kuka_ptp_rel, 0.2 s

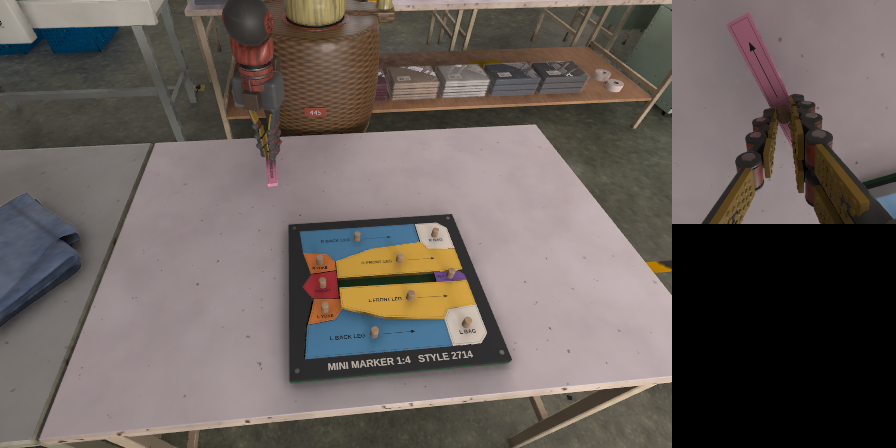R joints 15 7 47 110 -1 16 0, 410 -100 885, 0 0 -100, 24 97 0, 12. Torso joints 298. Base. Camera 1087 53 1401, -65 1 -76, 0 100 1

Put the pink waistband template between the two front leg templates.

PTP_REL {A1 -3.55, A2 0.61, A3 -1.51, A4 -1.86, A5 -0.58, A6 2.64, A7 11.98}
GRIP(0.0)
